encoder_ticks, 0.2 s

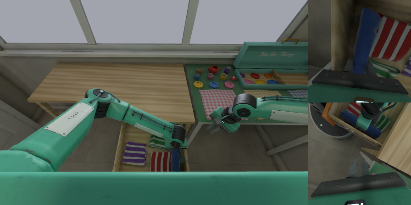R joints 96 71 -124 130 80 -56 -70, 400 -288 831, 0 23 -97, 79 60 14, 13. L joints 66 -1 -115 94 60 -65 -74, 356 -124 656, 0 -7 -100, 0 100 -7, 33. Torso joints 618. Base. Head 0 52. Camera 130 -3 1402, 61 0 -79, 0 -100 0
3145,2856,637,3522,2962,1413,1251,13,2795,2041,734,3122,2735,1308,1210,33,618,0,0,2048,2047,2639

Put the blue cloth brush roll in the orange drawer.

3145,2856,637,3522,2962,1413,1251,13,2791,2040,732,3116,2732,1312,1207,30,618,0,0,2048,2047,2639
